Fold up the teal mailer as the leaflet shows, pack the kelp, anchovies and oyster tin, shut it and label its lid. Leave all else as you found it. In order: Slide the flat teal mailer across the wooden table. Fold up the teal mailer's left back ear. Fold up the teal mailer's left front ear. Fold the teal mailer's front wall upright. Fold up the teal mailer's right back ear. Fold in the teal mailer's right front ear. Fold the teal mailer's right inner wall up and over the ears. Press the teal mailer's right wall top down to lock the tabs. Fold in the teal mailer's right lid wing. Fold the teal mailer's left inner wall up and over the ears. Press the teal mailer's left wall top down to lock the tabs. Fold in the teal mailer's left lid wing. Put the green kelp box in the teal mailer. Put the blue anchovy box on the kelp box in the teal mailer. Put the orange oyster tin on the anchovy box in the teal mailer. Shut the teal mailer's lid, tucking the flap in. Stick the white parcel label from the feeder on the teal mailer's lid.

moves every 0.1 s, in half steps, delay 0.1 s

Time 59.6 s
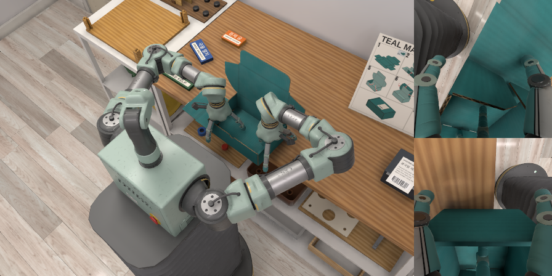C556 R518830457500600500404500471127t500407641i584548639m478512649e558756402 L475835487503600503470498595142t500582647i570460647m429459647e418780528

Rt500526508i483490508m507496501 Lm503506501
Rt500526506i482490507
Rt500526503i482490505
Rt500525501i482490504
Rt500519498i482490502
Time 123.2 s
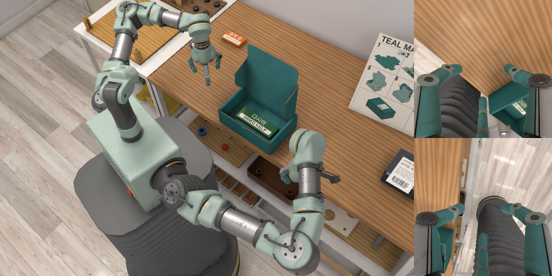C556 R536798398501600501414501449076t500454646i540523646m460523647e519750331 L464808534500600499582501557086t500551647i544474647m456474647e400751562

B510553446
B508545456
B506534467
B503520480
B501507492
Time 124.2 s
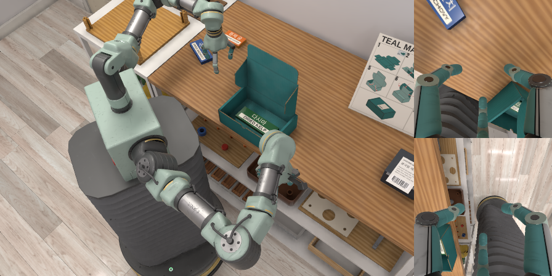C556 R518799399501600501405501467076t500454646i540523646m460523647e488750336 L474807546499600500592501540086t500551647i544474647m456474647e416751587

hold
hold
hold
L478496532t500506500i506497500m495497500
L456494569t500512500i511494500m490494500
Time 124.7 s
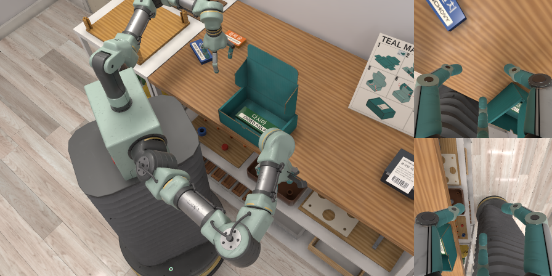C556 R518799400501600500406501467076t500454646i540523646m460523647e488750337 L474808547499600500592501540086t500551647i544474647m456474647e416751587

L438492600500498500500
L430492611m494497500
L430492613
L430492613500498500500
L432492611
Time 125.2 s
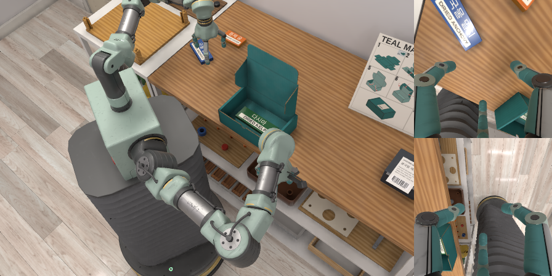C556 R518798400501600500406501467076t500454646i540523646m460523647e488750337 L464807564500600499592501540109t500563647i554469647m446469647e400752592

L432492609
L438498600
L445508587
L460524562
L474534538
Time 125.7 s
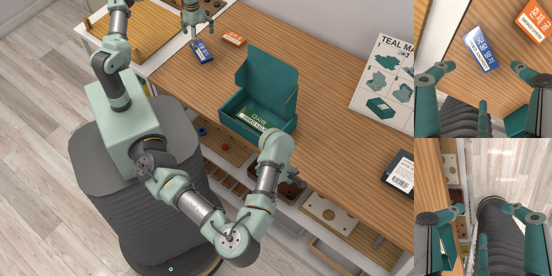C556 R518798400501600500406501467076t500454646i540523646m460523647e488750337 L452806584500600499591501541109t500563647i554468647m446469647e382755594

L486530518
L493518507502498500500
hold
hold
hold
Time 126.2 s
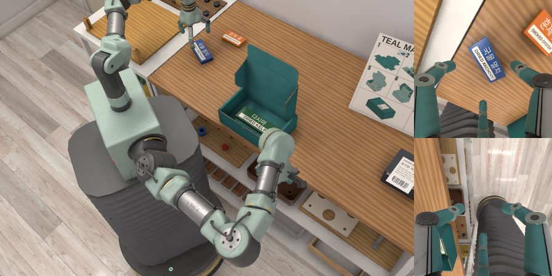C556 R518798400501600500406501467076t500454646i540523646m460523647e488750337 L449811589500600500591501541109t500563647i554468647m446469647e379758594

hold
hold
hold
L500498498
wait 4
L501526494t500493500i496503500m504502500
L503556493
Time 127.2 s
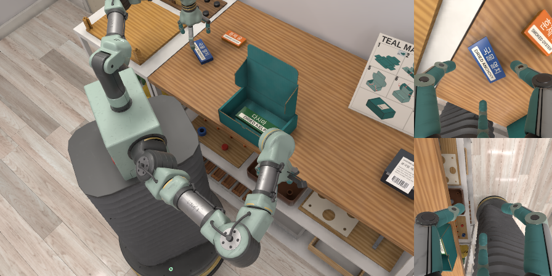C556 R518798400501600500406501467076t500454646i540523646m460523647e488750337 L449811589499600500591500542109t500563647i554468647m446469647e379758594

L504578489i496503500
L504584491t500499500i496502500m504502500
L503574493m503502500
L501562496t500499500
L500552498t500501500i498501500
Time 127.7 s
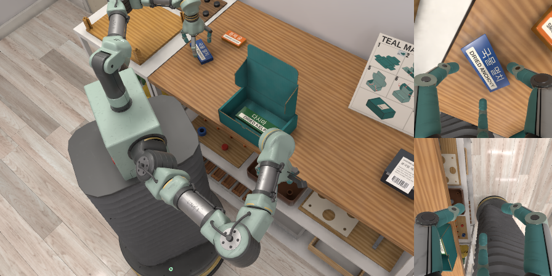C556 R518798400501600500406501467076t500454646i540523646m460523647e488750337 L450825588499600500591501542097t500557647i549472647m451472647e380762594

L498546498t500496500i492504500m507504500
L498532498t500499500i498501500m502501500
L498518498t500494500i493504500m507504500
Lt500500499i504498500m497498500
hold
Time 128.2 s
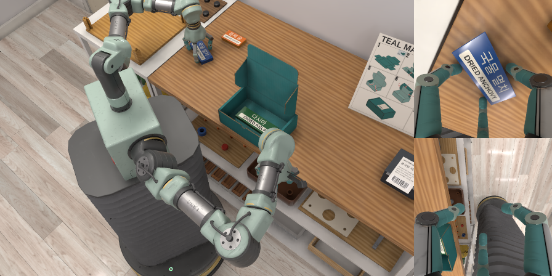C556 R518798400501600500406501467076t500454646i540523646m460523647e488750337 L450833588499600500591501542087t500554647i544475647m456474647e381765595

L498498500
Lt500501500
Lt500495501i496502500m503502500
hold
Lt500495500m504502500
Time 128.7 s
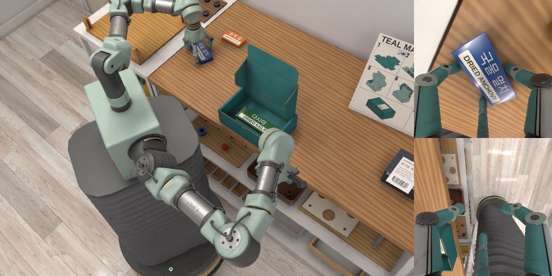C556 R518798400501600500406501467076t500454646i540523646m460523647e488750337 L450834588499600500591500542089t500552647i546474647m454473647e380766595

Lt500495500i496503500m504502500
Li496503500m504502500
Lt500495500i496503500m504503500
Lt500501500i499500500m504503500
Li501500500m504503500
Li501500500m504503500
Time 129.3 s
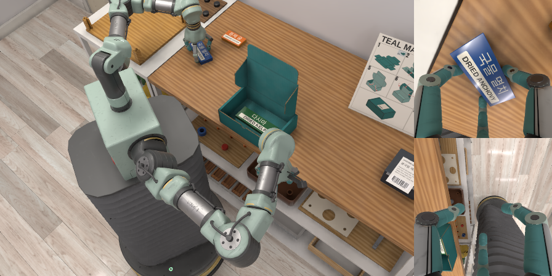C556 R518798400501600500406501467076t500454646i540523646m460523647e488750337 L450834588499600500591500542079t500548647i541476647m459476647e380766595

Lm504503500
Lt500497499i497502499m503502499
Lt500492499i491505499m507505498
Lt500487498i486508498m512508497
Lt500487498i487508498m511508497
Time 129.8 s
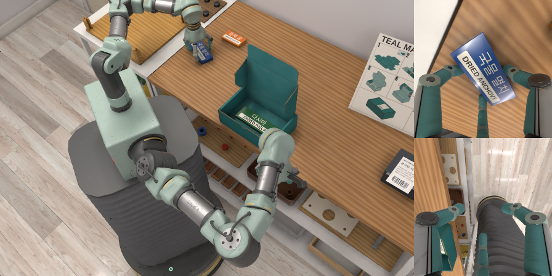C556 R518798400501600500406501467076t500454646i540523646m460523647e488750337 L450834588499600500591500542074t500548647i539477646m464478646e380766595

Lt500484497i490509497m511510497
Li494509498
Lt500486498i496510498m506511498
hold
Li497510499m505512498
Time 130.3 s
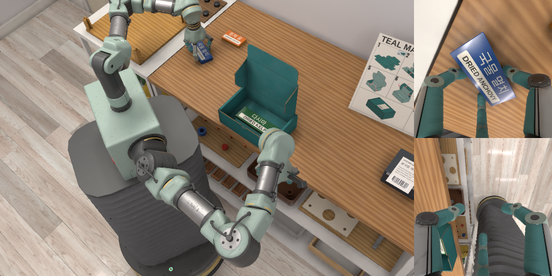C556 R518798400501600500406501467076t500454646i540523646m460523647e488750337 L450834588499600500591501542065t500547646i532479645m470479645e380766595

hold
Lm503512498
L498494500
L498484498i498510498m503512498
L496468497
L493446493e494478499
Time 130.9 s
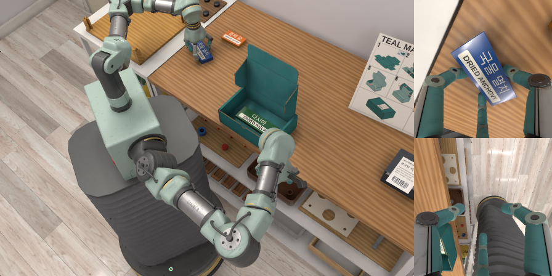C556 R518798400501600500406501467076t500454646i540523646m460523647e488750337 L450833588499600500591500542065t500548647i532480646m469480646e380765595

L488426490i499510499m502512498e488468498
L483408484e486468497
L481396480i491506498m510507497e491464496
L480386478
L480388478
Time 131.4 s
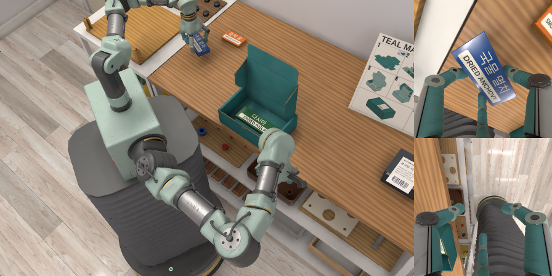C556 R518798400501600500406501467076t500454646i540523646m460523647e488750337 L448818585500600500591500542064t500548647i530480646m470480646e378761594

L485416483i495508498m506510498
L490450490
hold
hold
Li496510498m505511498
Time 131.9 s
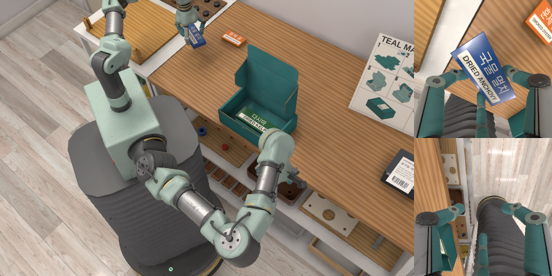C556 R518798400501600500406501467076t500454646i540523646m460523647e488750337 L446805583500600500591500542062t500548647i529479646m472479645e377756593

hold
L500498490
L505500454500492500500
L513500411500486500500i496510498m503511498
L520502376500480500500
L523502358500476500500
